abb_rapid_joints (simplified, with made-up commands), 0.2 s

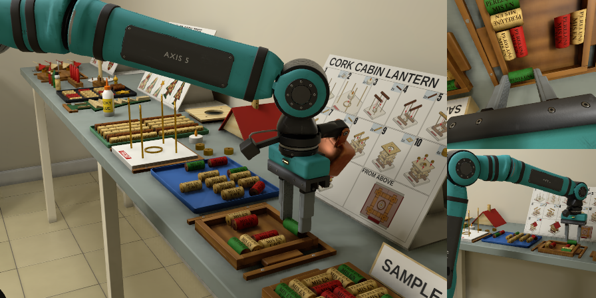R joints 39 6 99 0 75 -36, 569 -410 45, 0 0 -100, 6 100 0, 43. Camera 49 -1037 431, 49 81 -31, 86 -52 0
MoveAbsJ [39.0,6.1,98.6,0.4,75.1,-35.6], v10, fine, tool0;
g_MoveTo 43.2;

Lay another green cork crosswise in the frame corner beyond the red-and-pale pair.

MoveAbsJ [39.0,6.3,99.4,0.4,74.0,-35.6], v50, fine, tool0;
g_MoveTo 40.2;
